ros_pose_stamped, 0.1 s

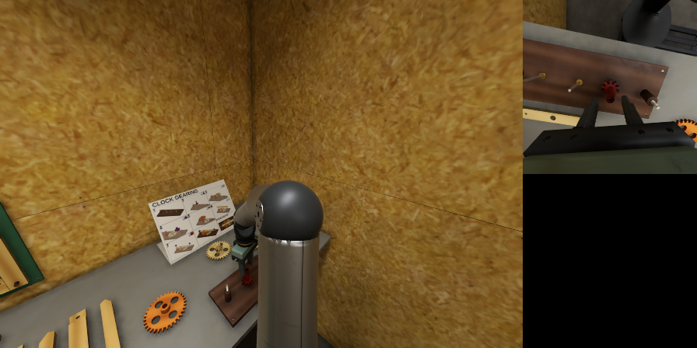R 396 -243 101, 0 0 -100, -26 96 0, 42. Base. Camera -3 84 671, 66 -67 -34, -72 -70 0
pose: {position: {x: 0.3964, y: -0.2427, z: 0.1015}, orientation: {x: -0.132, y: 0.991, z: -0.002, w: 0.000}}
gripper: {position: 0.0421}
base: {forward: 0.0000, left: 0.0000, turn_left: 0.000}

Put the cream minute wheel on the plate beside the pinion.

pose: {position: {x: 0.4459, y: -0.2477, z: 0.1165}, orientation: {x: 0.007, y: 1.000, z: 0.001, w: -0.003}}
base: {forward: -0.0001, left: 0.0002, turn_left: 0.000}
